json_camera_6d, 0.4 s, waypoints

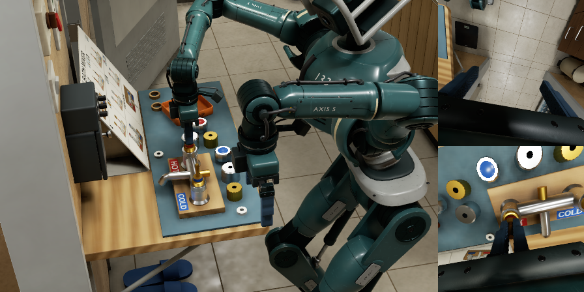R -81 -22 1965, 4 81 59, 18 58 -80, 9. L 72 95 1331, 4 80 59, 19 58 -80, 110. Base. Camera 1263, -4 -80 -59
{"right": {"position": [-0.081, -0.022, 1.965], "rotation": [0.983, -0.135, 0.127, 0.182, 0.575, -0.798], "gripper": 0.009}, "left": {"position": [0.072, 0.095, 1.331], "rotation": [0.981, -0.143, 0.129, 0.188, 0.576, -0.795], "gripper": 0.110}, "base": [0.000, 0.000, 0.000]}

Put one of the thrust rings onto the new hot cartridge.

{"right": {"position": [-0.081, -0.020, 1.967], "rotation": [0.983, -0.134, 0.127, 0.182, 0.575, -0.798], "gripper": 0.024}, "left": {"position": [0.073, 0.095, 1.331], "rotation": [0.981, -0.143, 0.129, 0.188, 0.576, -0.795], "gripper": 0.110}, "base": [0.000, 0.000, 0.000]}
